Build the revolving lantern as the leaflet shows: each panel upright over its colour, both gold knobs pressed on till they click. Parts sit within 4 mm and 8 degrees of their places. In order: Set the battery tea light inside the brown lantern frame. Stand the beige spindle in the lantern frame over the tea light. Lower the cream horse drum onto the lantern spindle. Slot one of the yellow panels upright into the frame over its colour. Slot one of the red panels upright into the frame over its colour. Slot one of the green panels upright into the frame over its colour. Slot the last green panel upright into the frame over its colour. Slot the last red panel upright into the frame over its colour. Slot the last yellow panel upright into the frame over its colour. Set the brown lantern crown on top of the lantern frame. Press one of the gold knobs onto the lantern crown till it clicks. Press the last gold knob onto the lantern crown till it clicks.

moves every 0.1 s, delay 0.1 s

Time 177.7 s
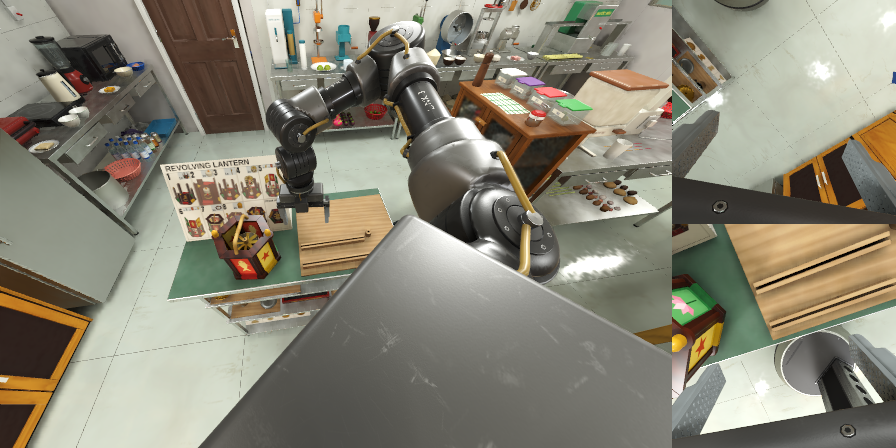C550 R478629357500600501600500505110e528534377 L351564223500600500435500424110e383489170 E451551

hold
hold
hold
hold
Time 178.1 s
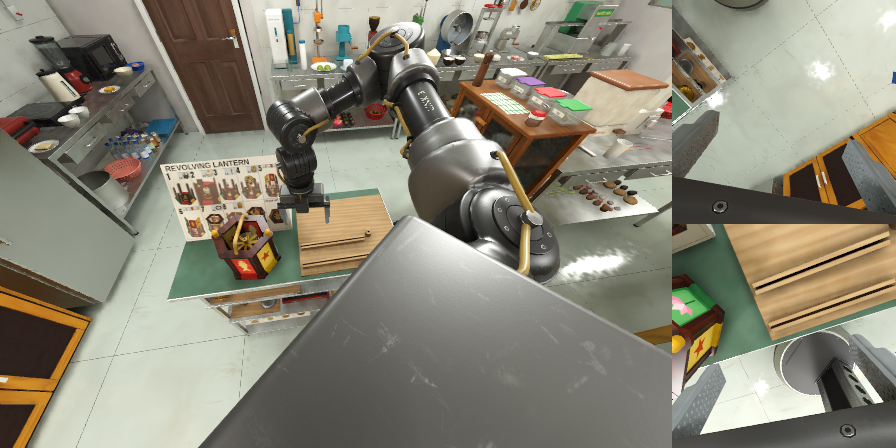C550 R478629357500600500600500505110e528534377 L351564223500600500435500424110e383489169 E451551

hold
hold
hold
hold
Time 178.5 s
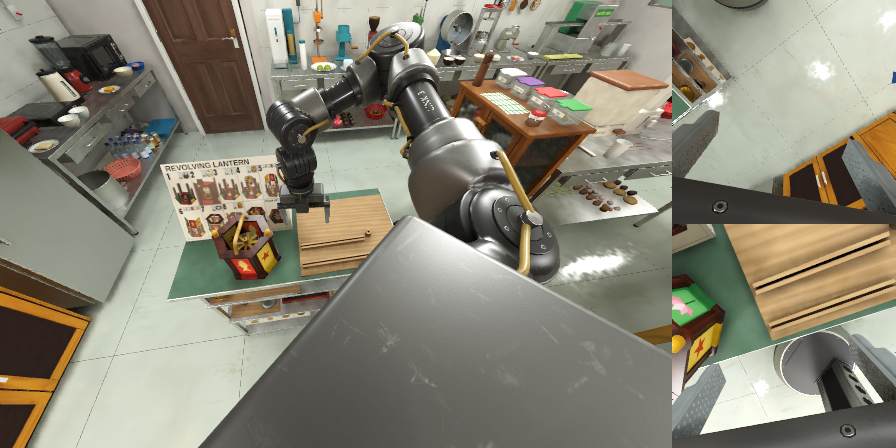C550 R478629357501600500600499506110e528534377 L351564223500600500435500424110e383489169 E451551

hold
hold
hold
hold
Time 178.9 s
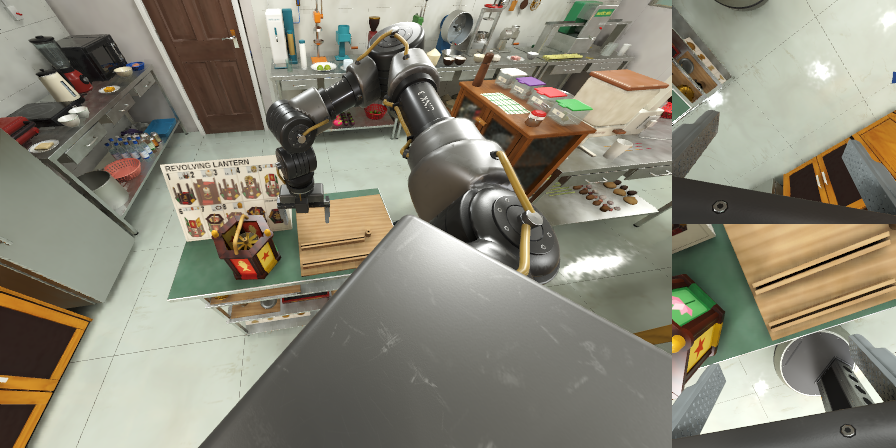C550 R478629357501600500600499506110e528534377 L351564223500600500435500424110e383489169 E451551

done
